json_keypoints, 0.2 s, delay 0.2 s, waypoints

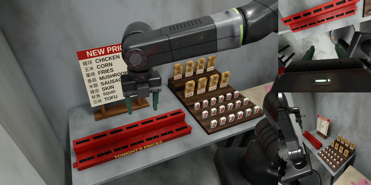R 134 421 293, 0 0 -100, 19 -98 0, 70. Base. Camera -294 399 685, 79 5 -61, 3 -100 -5
{"arm": {"points": [133.6, 421.3, 413.3, 125.2, 465.4, 293.2, 142.3, 376.6, 293.4]}, "base": [0.0, 0.0, 0.000]}

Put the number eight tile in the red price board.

{"arm": {"points": [182.0, 344.9, 379.9, 171.2, 366.5, 259.9, 193.1, 322.8, 260.0]}, "base": [-0.5, -0.1, 0.000]}
